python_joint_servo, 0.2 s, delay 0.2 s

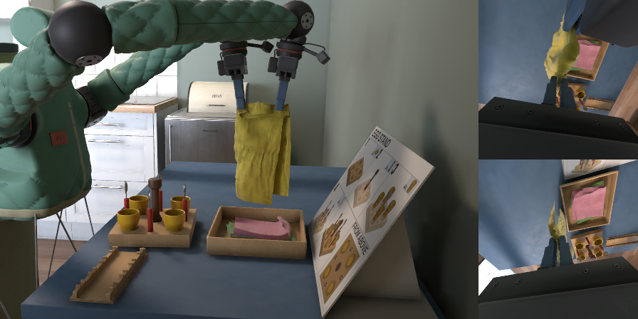R joints 119 29 -106 79 -59 100 41, 845 -133 304, -15 1 -99, 13 -99 -3, 7. L joints 127 12 -106 90 118 -80 79, 749 -144 304, 15 -3 -99, 13 -99 5, 8. Torso joints 462. Base. Camera 994 -1276 419, -21 95 -22, 98 22 2
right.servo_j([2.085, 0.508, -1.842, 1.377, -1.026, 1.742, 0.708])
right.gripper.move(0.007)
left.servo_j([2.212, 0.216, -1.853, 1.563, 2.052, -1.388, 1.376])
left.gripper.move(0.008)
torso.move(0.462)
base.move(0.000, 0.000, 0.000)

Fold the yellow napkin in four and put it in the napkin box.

right.servo_j([2.078, 0.554, -1.841, 1.349, -1.042, 1.768, 0.643])
right.gripper.move(0.004)
left.servo_j([2.185, 0.149, -1.828, 1.484, 2.046, -1.369, 1.383])
left.gripper.move(0.007)
